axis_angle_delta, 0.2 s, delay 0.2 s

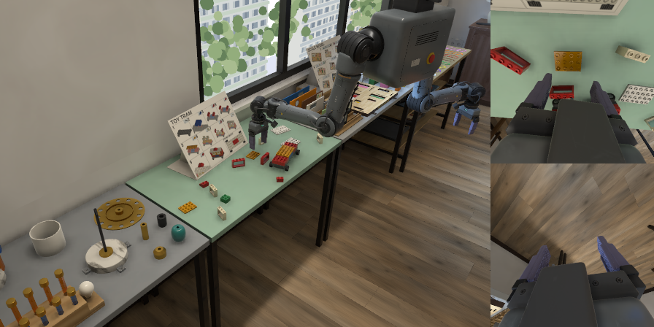R -56 -603 77, 0 0 -100, -97 26 0, 94. L 428 397 75, 0 0 -100, 21 -98 0, 77. Base. Camera -960 1433 1080, 69 -48 -54, -57 -82 0

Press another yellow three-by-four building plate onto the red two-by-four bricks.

right position: 0.0 0.0 0.0
left position: 1.6 1.8 -0.5; rotation: 0.02 -0.02 1.00 9.7
base: 0.0 0.0 0.0
